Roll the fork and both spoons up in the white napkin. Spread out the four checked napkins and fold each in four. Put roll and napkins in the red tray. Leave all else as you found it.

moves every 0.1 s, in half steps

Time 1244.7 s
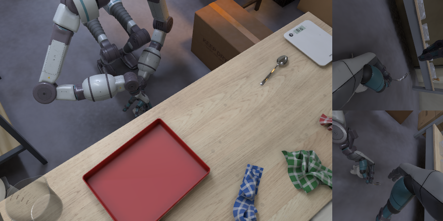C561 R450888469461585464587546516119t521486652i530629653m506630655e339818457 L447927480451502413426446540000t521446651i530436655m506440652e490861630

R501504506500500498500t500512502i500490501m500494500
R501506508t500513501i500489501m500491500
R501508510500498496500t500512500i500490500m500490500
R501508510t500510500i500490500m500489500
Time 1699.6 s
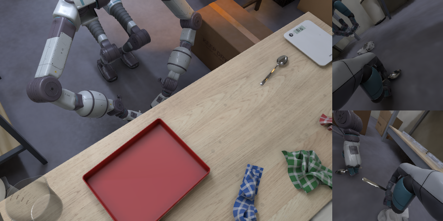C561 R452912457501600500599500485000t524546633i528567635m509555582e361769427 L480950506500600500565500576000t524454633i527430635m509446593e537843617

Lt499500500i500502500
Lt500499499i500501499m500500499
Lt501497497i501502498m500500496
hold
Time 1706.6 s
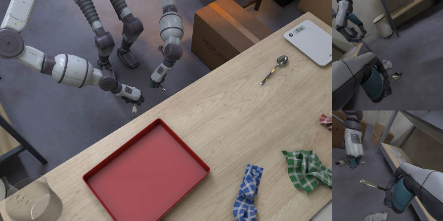C561 R451846456500600500599500484000t524546633i528566635m509555583e334724453 L484871507501600500565499576000t524453633i527432635m509445579e496792633

R490464483498506500500 L542450506500496500500
R488456481500506500500 L546440506500496502500
R486448479500508500500 L553428509500496502500
R488444475500508500500 L558422507500494500500
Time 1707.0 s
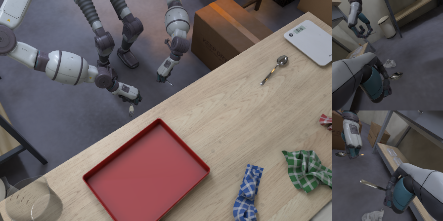C561 R449836453500600500598500479000t524546633i528566635m509555583e329719453 L494858509500600500562500578000t524453633i527432635m509445579e502790637

R486440475500508500500 L562416508500494500500
R487434473500508500500 L562412506500494500500
R487434473500510500500e472456497 L564410504500494500500e549476509
R487432471500510500500 L560408502500494500500t502497499
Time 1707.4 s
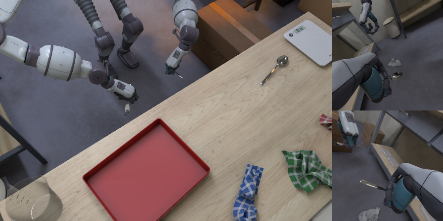C561 R446824447501600499596499473000t524546633i528566635m509555583e323711453 L506842510500600499559500581000t524453633i527432635m509445579e511785640

R489432473500508500500 L556410499500494500500
R489434473500508500500 L548414499502496502500
R490436475500508500500 L545416494502496502500
R492436475500508500500 L541416492500496500500
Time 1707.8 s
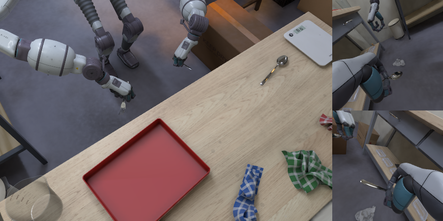C561 R444811442501600499595499467000t524546633i528566635m509555583e317703454 L517823509500600499556501583000t525453633i527432635m509445579e519781640

R494434475502508502500e484462500 L535418491
R494432475502508502500e486462501 L533416491502498500500
R494430475500508500500e482464504 L535416489502496500500
R494430475500508500500 L533414489
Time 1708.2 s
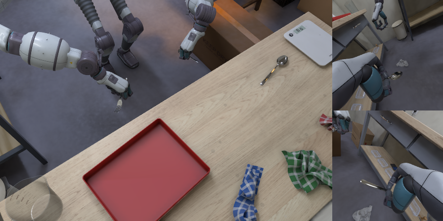C561 R442795436501600500592499461000t524546633i528566635m509555583e313696454 L525803507500600500554500584000t525453633i527432635m509445579e527777636

R496428474500506500500 L531412489500498500500
R496426474500506500500 L531412489500498500500
R496426474500508502500 L531414487
R499424472500508502500 L529412487500498500500
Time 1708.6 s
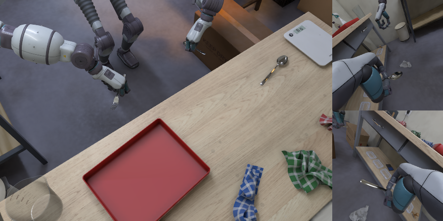C561 R441779431500600500590499456000t524546633i528566635m509555583e309691456 L531785505500600499553500585000t525453633i527432635m509445579e534772630

R499424472500508500500 L530412485
R499424472500508500500e490470503 L530414485500496502500
R501422472500508500500 L532414483
R503422472500506500500 L530416483502496500500
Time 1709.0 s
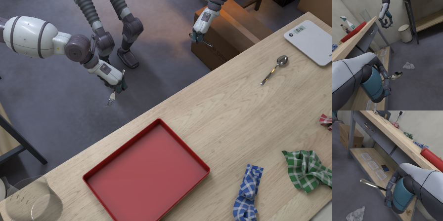C561 R441763425501600500587499451000t523546633i528566635m509555583e307685457 L538767502500600499551501586000t525453633i527432635m509445579e541766622

R503422472500506500500t501503500 L532416481
R503422470500508502500 L530416481500496500500
R505418470500508502500 L532414481500494500500
R507410469500508500500e509474495 L532412479500492500500
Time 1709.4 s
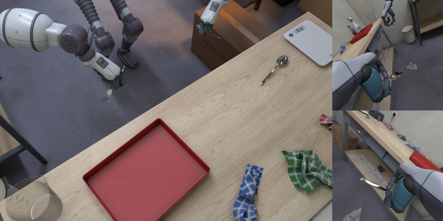C561 R442746419500600500585499447000t524547634i528566635m509555583e308682456 L544749498500600500548500588000t525453633i527432635m509445579e548758612

R507404469500508500500i501496498e513468493 L534406475500488500500
R509396467500508500500e519468490 L534402475500486500500
R513396465500508500500e521470488 L535402473500484500500
R516400463500508502500 L537408471500482500500
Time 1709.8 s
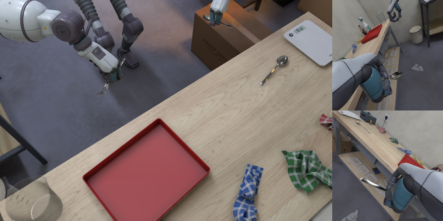C561 R444724411501600500581499442000t524546634i528566635m509555583e310675455 L551728492500600500539500592000t525453633i527432635m509445579e555748601

R516412461500508502500 L537420469500480500500
R518430459500508500500 L535438469500480500500
R520456456498508500500 L533462465498480498500
R525478450498506500500 L534482463498480498500
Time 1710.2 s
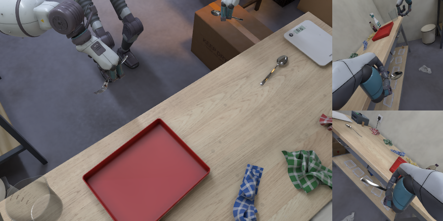C561 R448712403500600500578500437000t524546634i528566635m509555583e317671451 L559717485500600500525500597000t525453633i527432635m509445579e558739592

R532494441500506500500e542492480 L536496459500478500500
R539498431500506500500e552490477 L538500457500478500500
R544500422498508500500t501504498e561490476 L540502456498476498500
R548502414498508500500e571494473 L541504454498476498500e483500462
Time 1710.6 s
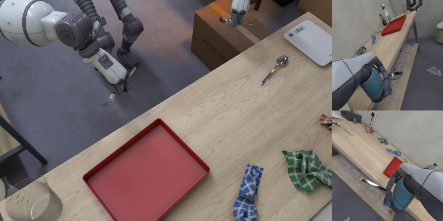C561 R456711387500600500575500433000t524546634i528566635m509555583e328669446 L567717476499600500508500600000t525453633i527432635m509445579e559736586

R553502409498506500500e581496473 L541504452498476498500e466516439
R557506405498506500500e587498474 L539510449500474498500e457524428
R557506403498506500500e593498477 L539508449500474498500e458518430
R557504405496506500500e594500481 L539508449500476498500e460510434
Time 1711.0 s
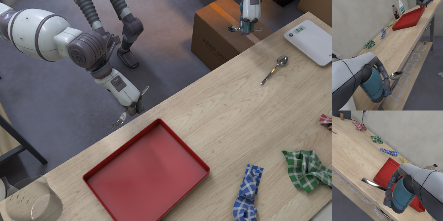C561 R466712370500600501572501431000t524546634i528566635m509555583e347669441 L574718467498600500492500600000t525453633i527432635m509445579e551739572

R555502411496506500500e596502485 L539508451498478496500e464504438
R552504417e595504489 L537508453498480496500e467498445
R543508424496504500500e589506492 L536510455500482496500e472494453
R537512431e583506498 L534514457500484498500e478492460
